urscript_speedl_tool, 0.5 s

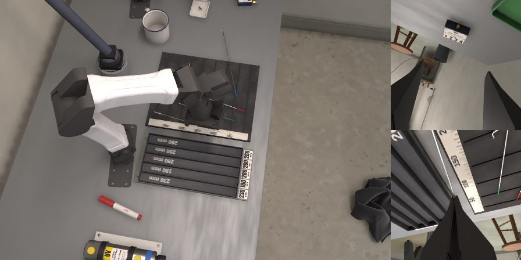R 2 960 372, 31 95 -11, 32 1 95, 0. L 35 908 890, 71 70 -5, -8 15 99, 75. Camera 1032, -1 94 35, 100 1 0

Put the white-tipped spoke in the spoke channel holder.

speedl(in_tool([-0.052, -0.222, 0.018, -0.08, 0.00, -0.22]), a=5) # right
rq_move(255) # right
speedl(in_tool([0.000, 0.000, 0.000, 0.00, 0.00, 0.00]), a=5) # left
rq_move(0) # left
